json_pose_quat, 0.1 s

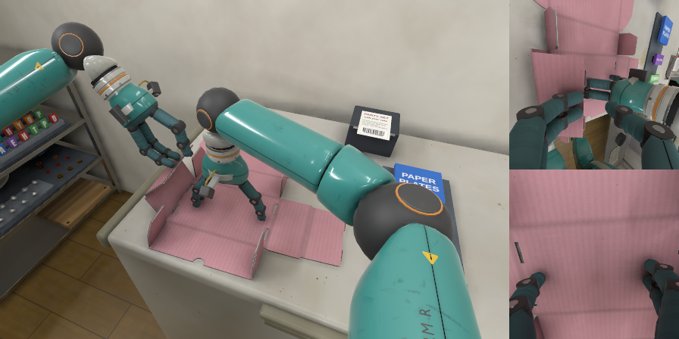R 555 22 797, 1 0 -100, 0 100 0, 126, tips 0 -73 145, 12 71 146, -12 72 146. L 554 121 916, 0 -61 -79, 1 -79 61, 28, tips 0 23 146, 12 -22 146, -12 -23 146. Base. Camera 193 -158 1269, 70 24 -68, 32 -95 0
{"right": {"position": [0.555, 0.022, 0.797], "rotation": [0.005, -0.002, 1.000, 0.001], "gripper": 0.126, "thumb": [0.000, -0.073, 0.145], "index": [0.012, 0.071, 0.146], "middle": [-0.012, 0.072, 0.146]}, "left": {"position": [0.554, 0.121, 0.916], "rotation": [0.324, 0.946, 0.004, -0.002], "gripper": 0.028, "thumb": [0.000, 0.023, 0.146], "index": [0.012, -0.022, 0.146], "middle": [-0.012, -0.023, 0.146]}, "base": [0.000, 0.000, 0.000]}

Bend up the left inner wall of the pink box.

{"right": {"position": [0.555, 0.019, 0.784], "rotation": [0.002, -0.001, 1.000, -0.001], "thumb": [0.000, -0.074, 0.145], "middle": [-0.012, 0.071, 0.146]}, "left": {"position": [0.552, 0.124, 0.926], "rotation": [0.301, 0.954, 0.000, 0.012], "gripper": 0.027, "thumb": [0.000, 0.022, 0.146], "index": [0.012, -0.022, 0.147], "middle": [-0.012, -0.022, 0.146]}}
